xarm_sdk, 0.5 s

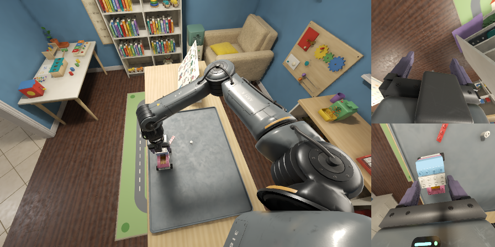R 463 -206 141, 0 0 -100, -74 -68 0, 69. L 207 611 98, 0 0 -100, 0 -100 0, 94. Base. Head -55 58. Camera 200 -57 833, 31 -44 -85, -82 -58 0
right.set_servo_cartesian([463.1, -205.7, 140.6, 179.9, 0.1, -47.3])
right.set_gripper_position(622)
left.set_servo_cartesian([206.7, 611.1, 97.8, 180.0, 0.0, 0.0])
left.set_gripper_position(850)
base.move(0.0, 0.0, 0.0)
head.move(-54.9, 57.7)

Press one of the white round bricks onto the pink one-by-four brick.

right.set_servo_cartesian([424.3, -290.9, 153.1, 180.1, 0.0, -32.0])
right.set_gripper_position(288)
left.set_servo_cartesian([206.6, 610.8, 97.6, 180.0, 0.0, 0.0])
base.move(-0.1, -0.1, 0.0)
